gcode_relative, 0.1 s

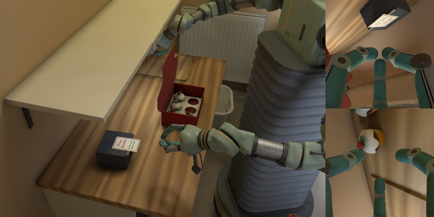R 597 -444 85, 55 -35 -76, -29 78 -56, 51, tips 0 -34 147, 29 17 146, -29 17 147. L 634 289 164, 66 -56 -50, 65 76 0, 8, tips 0 12 147, 10 -6 147, -10 -5 147. Base. Camera 746 988 886, -11 -76 -64, -99 14 1

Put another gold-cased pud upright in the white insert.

T1 G91 G1 X1.5 Y-2.1 Z-0.1 A0.0 B0.0 C0.0 S51.2
T2 G91 G1 X0.0 Y0.0 Z0.0 A0.0 B0.0 C0.0 S8.1
